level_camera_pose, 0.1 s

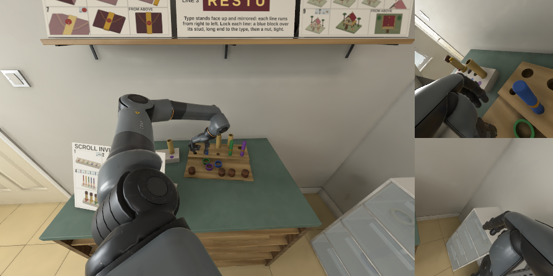R 515 204 55, 0 100 0, 79 0 61, 96, tips 17 -13 122, 29 106 123, 6 107 125, -18 107 121. L -41 519 572, -3 100 -7, 95 1 -31, 43, tips 17 -17 124, 26 -77 125, 6 -77 125, -13 -40 66. Base. Head 52 37. Camera 635, 0 60 80, 100 0 0
R629551264500600500579500561096t500500500i500500500m500500500r500500500 L490630393497600493595501469043t500500500i500500500m500500500r500500500 B500500500 E500500

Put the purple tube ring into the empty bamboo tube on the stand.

L497636389498600496597501477050t500504500i500496500m500497500
